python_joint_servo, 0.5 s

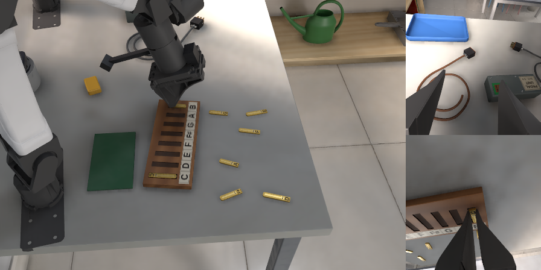R joints 32 3 123 41 105 47, 316 -155 25, 32 -11 -94, 29 96 -1, 8. L joints -61 -33 164 33 25 105, 279 342 112, 85 -33 -40, -38 -92 -5, 75. Camera 249 -724 603, 14 62 -77, 97 -23 -1
right.servo_j([0.562, 0.057, 2.144, 0.718, 1.834, 0.827])
right.gripper.move(0.008)
left.servo_j([-1.072, -0.572, 2.857, 0.576, 0.433, 1.827])
left.gripper.move(0.075)

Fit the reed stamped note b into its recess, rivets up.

right.servo_j([0.558, 0.056, 2.130, 0.740, 1.834, 0.827])
right.gripper.move(0.020)
